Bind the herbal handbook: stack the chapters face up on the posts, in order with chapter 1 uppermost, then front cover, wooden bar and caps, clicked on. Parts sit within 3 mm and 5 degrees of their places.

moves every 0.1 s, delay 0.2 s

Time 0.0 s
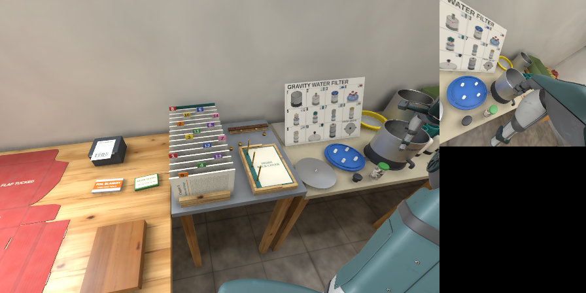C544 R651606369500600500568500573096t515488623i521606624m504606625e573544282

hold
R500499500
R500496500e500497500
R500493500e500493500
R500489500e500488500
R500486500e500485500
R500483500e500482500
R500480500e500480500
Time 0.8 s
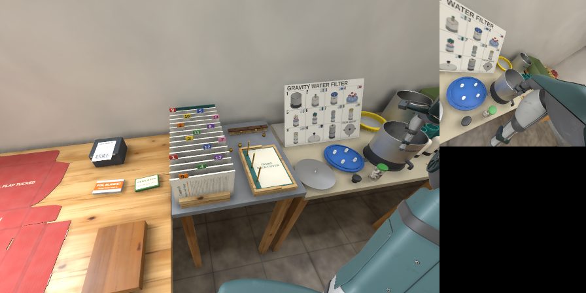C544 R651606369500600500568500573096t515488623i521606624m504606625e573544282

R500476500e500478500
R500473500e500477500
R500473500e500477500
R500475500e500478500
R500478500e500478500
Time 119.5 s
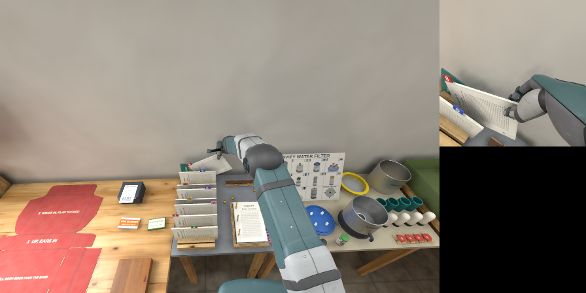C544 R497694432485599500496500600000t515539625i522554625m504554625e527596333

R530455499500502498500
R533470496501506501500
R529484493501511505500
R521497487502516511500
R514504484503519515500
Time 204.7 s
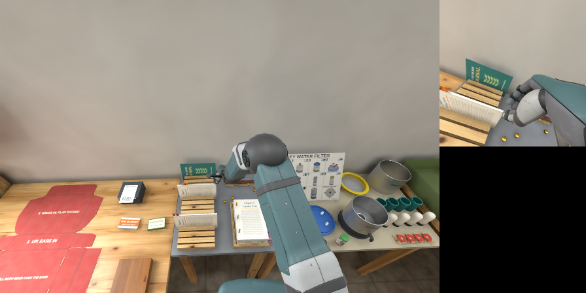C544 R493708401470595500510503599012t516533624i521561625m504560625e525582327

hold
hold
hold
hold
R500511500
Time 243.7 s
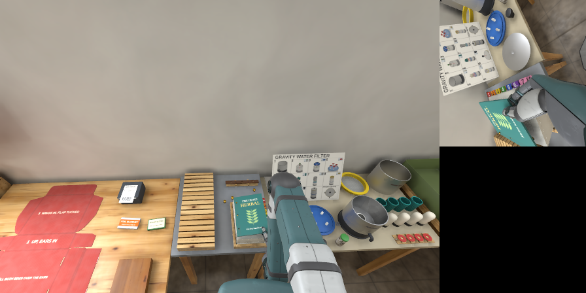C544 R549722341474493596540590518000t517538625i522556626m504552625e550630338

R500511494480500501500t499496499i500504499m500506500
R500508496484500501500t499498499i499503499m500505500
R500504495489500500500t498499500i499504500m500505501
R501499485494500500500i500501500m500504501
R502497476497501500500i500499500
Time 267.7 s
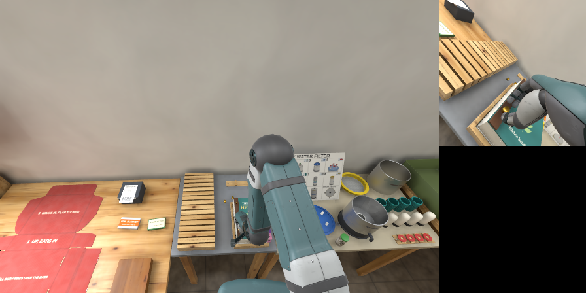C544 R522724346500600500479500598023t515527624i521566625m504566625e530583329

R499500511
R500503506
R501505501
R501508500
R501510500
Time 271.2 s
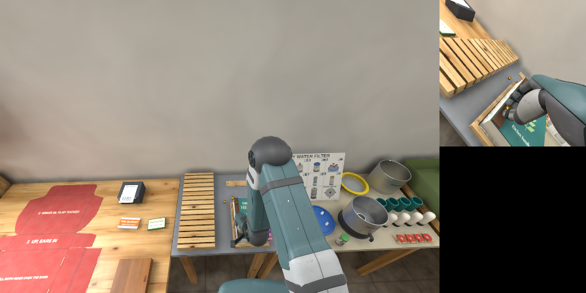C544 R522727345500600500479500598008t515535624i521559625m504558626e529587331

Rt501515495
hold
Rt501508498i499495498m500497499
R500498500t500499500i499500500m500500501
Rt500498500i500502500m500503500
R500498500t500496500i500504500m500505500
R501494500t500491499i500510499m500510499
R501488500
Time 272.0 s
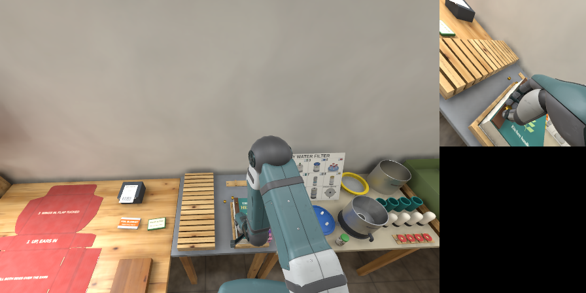C544 R522726345500600500479500598011t515533625i521559626m504559626e529586330

R500487506t500495500i500505500
R498492518
R497497533499501500500
R497499544498502500500
R497500550498502500500
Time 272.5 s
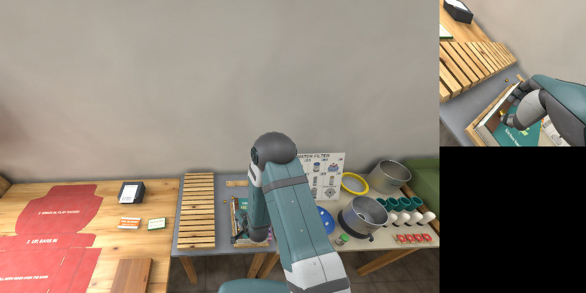C544 R521722350500600500479500598028t515525624i521568625m504569625e530581328

R497501552
R497502553499501500500
R497502553498502500500
R497501554
R497501554499501500500
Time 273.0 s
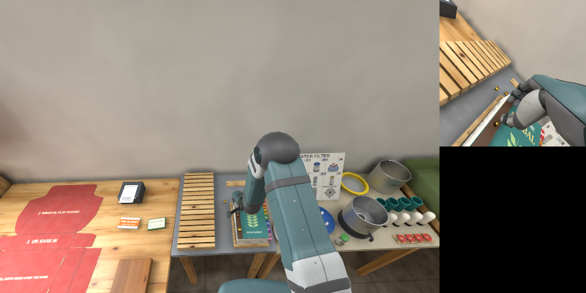C544 R520722373501600497481503598028t515525625i521568625m504569625e532583329

R497504550499501500500
R498507544499501500500
R498514534
R499521522500500500500
R500529511
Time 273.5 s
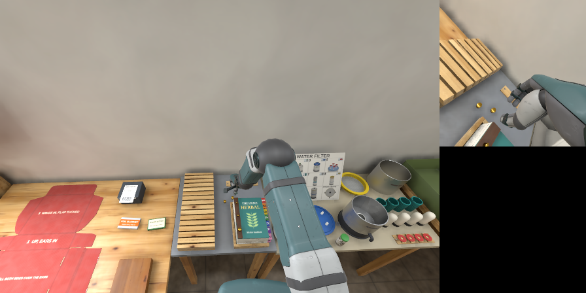C544 R518724399501600493484507598028t515525625i521568625m504569625e533592333

R500533504
R500532501
R500528499
R500519499
hold
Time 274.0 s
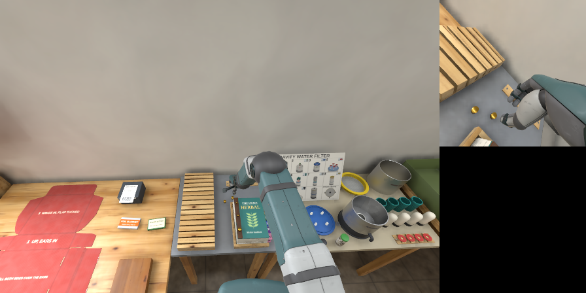C544 R518738405501600493484508598028t515525625i521568625m504569625e533608337

R500502500
hold
hold
R500515499
R500529498
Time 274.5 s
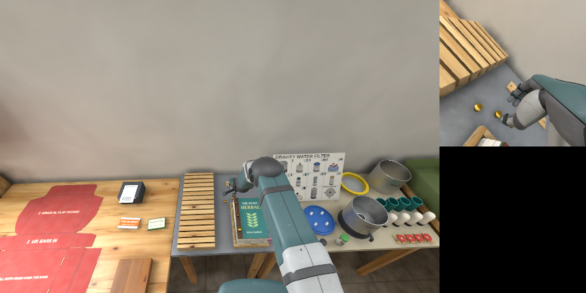C544 R517743405501600493484507598028t515525625i521568625m504569625e532613338

R500530497
R500519499
R500509500
hold
hold
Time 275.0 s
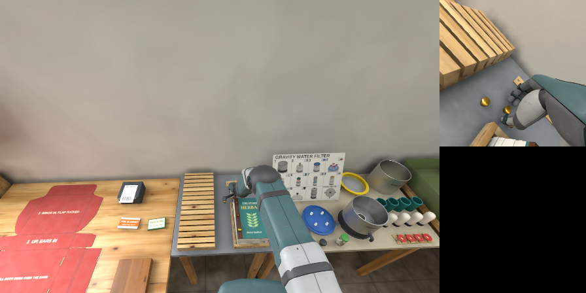C544 R517754404501600493484507598028t515525625i521568625m504569625e532622338

Rt500506500i500496500m500495500
hold
Rt500506500i500495500m500495500
Rt500505500i500495500m500495500
Rt500505500i500495500m500495500
Rt500505500i500495500m500495500
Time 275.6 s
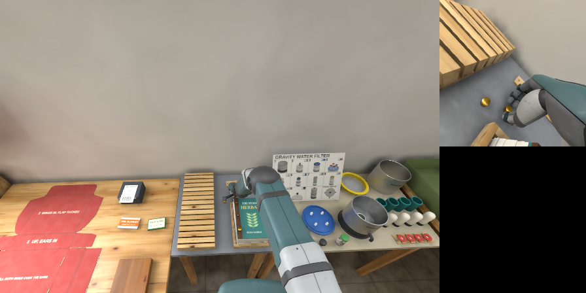C544 R517754405501600493484507599018t515530625i521564625m504564625e532623338

Rt500505500i500495500m500495500
Rt500500499i499500500m500495500
Rt500503499i499498499m500499499
Rt501508498i499495499m500499499
Rt501513497i500493498m500499499
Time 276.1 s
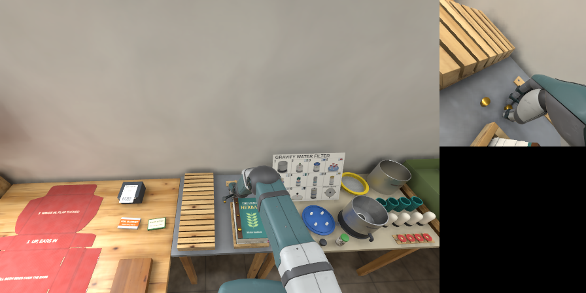C544 R517754405501600493484507599010t515534625i521560626m504557626e532623338

Rt501513496i500492497m500497498
R501499500
R500486500i499492497
R500470501
R500454501
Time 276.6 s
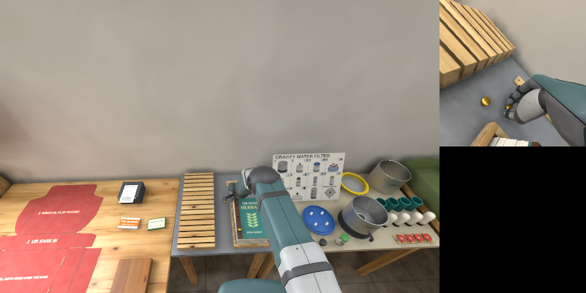C544 R517754404501600493484507598007t515536624i521559626m504557625e532623338

R501446499
R501446495
R501453487
R502467473
R503481459499499500500
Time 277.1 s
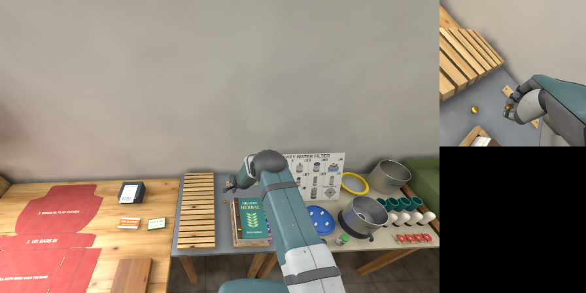C544 R518732404501600494484506599007t515536624i521559625m504557625e533602336

R504491448
R505495444
R505498444500499500500
R505500447
R504501456499499500500
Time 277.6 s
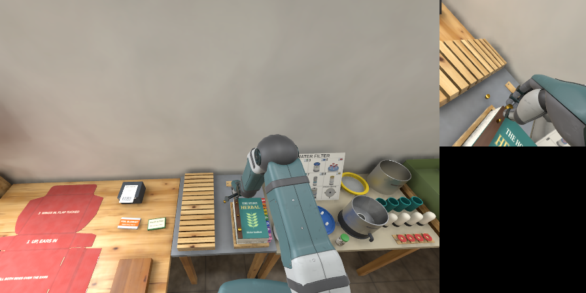C544 R519722383501600493483507598007t515536624i521559625m504557625e533585330

R503502467499499500500
R501502482
R500501493
R500500500
hold
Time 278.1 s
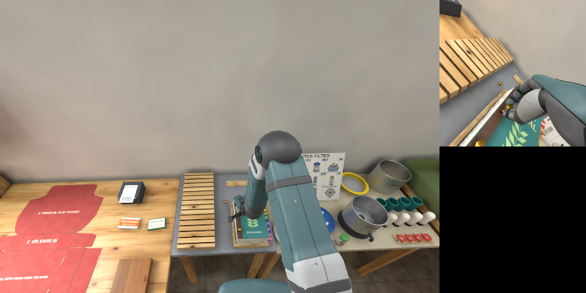C544 R521723363501600494482506598007t515536624i521559625m504557625e532581328

hold
R500504500
R499508499
R499509499
R499507500
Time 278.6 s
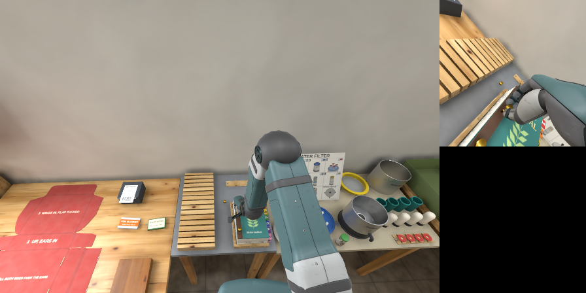C544 R521723363501600493482507598007t515536624i521559625m504557625e532581329

R500506500
R500505500
R500504500
hold
hold
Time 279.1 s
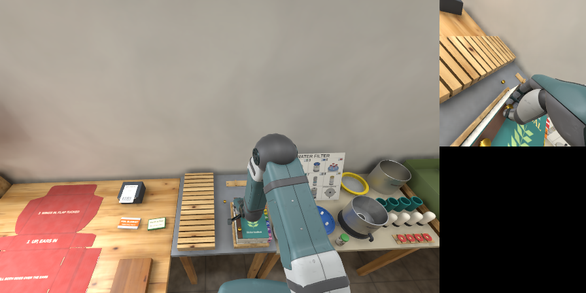C544 R521727363501600493482507598007t515536624i521559625m504557624e531585330

hold
Rt500505499i500495499m500499500
Rt500501500i500499500m500499500
Rt500498500i500502500m500502500
Rt500496500i500505500m500504500
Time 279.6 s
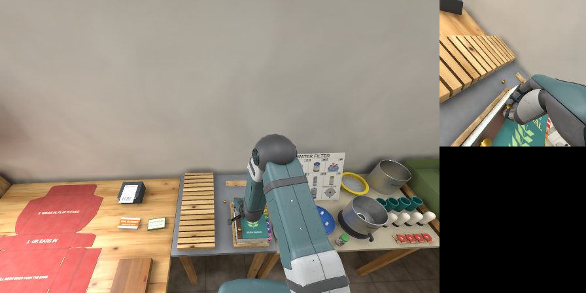C544 R521727363501600493482507598007t515536624i521559626m503557625e531585330

Rt501494500i500506500m500507500
Rt501495499m500507500
Rt501497500i500501500m501503501
Rt500499500
R501497500t500498500i500501499m500501500
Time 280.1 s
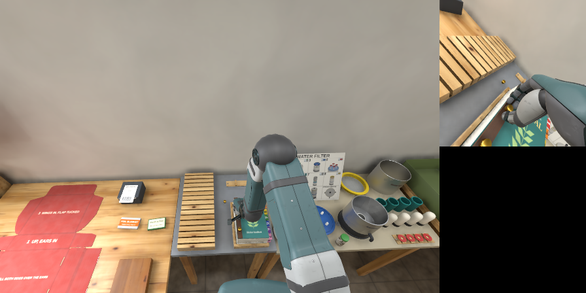C544 R521727363501600493482507598020t515530625i521565626m503564625e531585330

R500492500t500499500i500501500
R500489503501500500500
R500490507502500500500m500501500
R501494511504500500500
R501498514505501501500
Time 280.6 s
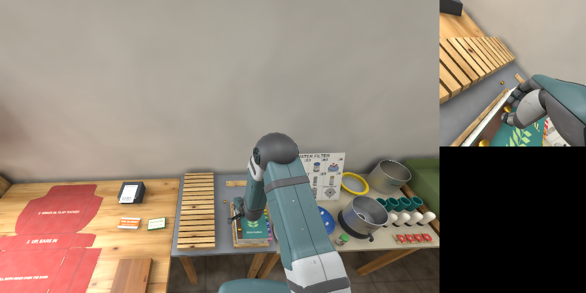C544 R521724364501600494481506598023t515527624i521566626m504566625e531583329

R501501512504501501500
R501502506
R501505502501500500500
R501508500
R501511500
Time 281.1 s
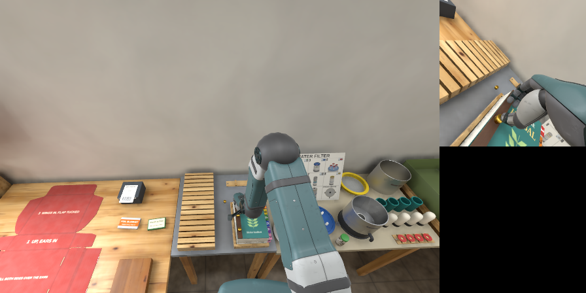C544 R521723369500600500482500598024t515527625i521566626m504566625e532583330

R501514500
R502515500
R502515500
R501512501
R500505501
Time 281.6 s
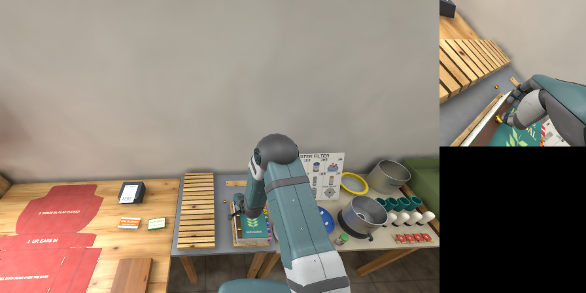C544 R521724370500600499482501598023t515528624i521566626m504566625e532585332

R500500497t500499501
R500497491
R501497486501499500500t501499501
R501499486
R500506489
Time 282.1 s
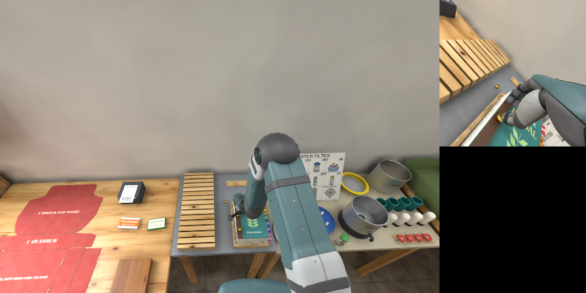C544 R521723366500600499482501598024t515527625i521566626m504566625e532583329

R500512495t500500499
R500512498
R500506500
hold
hold
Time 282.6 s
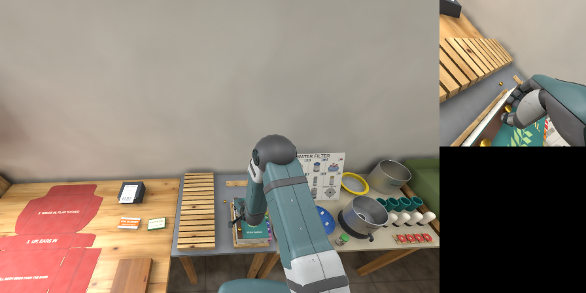C544 R521727363500600500481500598024t515527624i521566626m504566625e531586331

Rt500504500i500494499m500495500
hold
Ri500494500m500495500
Rt500503500i500496500m500495500
Rt500503500i500496500m500495500
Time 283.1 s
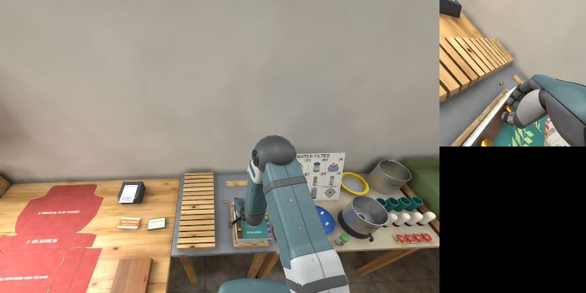C544 R521727363500600500481500598016t515530624i521561625m504562625e531586331

Rt500503500i500501500m500495500
Rt500504500m500495500
Rt500499500m500495500
Rt500503499i500495499m501499499
Rt500508498i499492498m501498498
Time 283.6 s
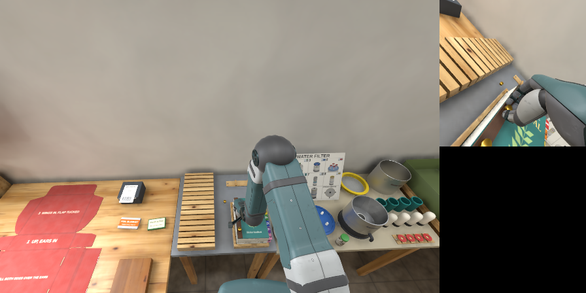C544 R521727363500600500481500598010t515533624i521561626m504556626e531586331

Rt500508498i499493498
Rt501508497
R500499500t501508497i500494498m500497498
R500497500
R500496500
Rt501509498i499493498
Rt501510497
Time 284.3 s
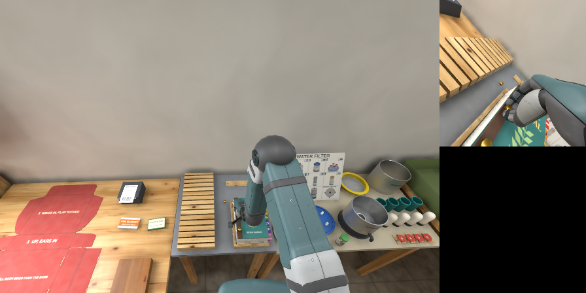C544 R521727363500600499481500598008t515534624i521559625m504556625e531586331

Rt501512496i499491497m500496498
hold
Rt501506498i500495498m500498499
R500499500t500499500i500501500m501500500
Rt500498500i500503500m500502500
R500498500t500496500i500505500m500505500
R500494500t500492500i500509500m500511500
R500488500t500492500m500511500
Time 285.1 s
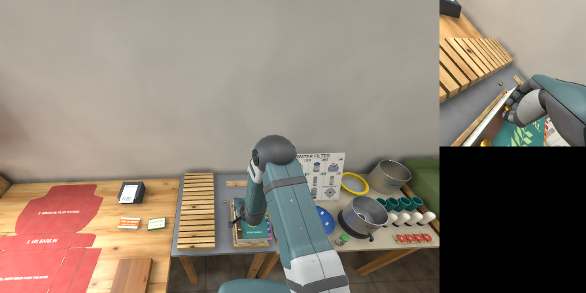C544 R521726363500600500481500598013t515532624i521561625m504558625e531586331

R498486505t500496500i500504500m500507500
R493490516500499500500
R488495529500498500500
R483498540500498500500
R481499544500498500500
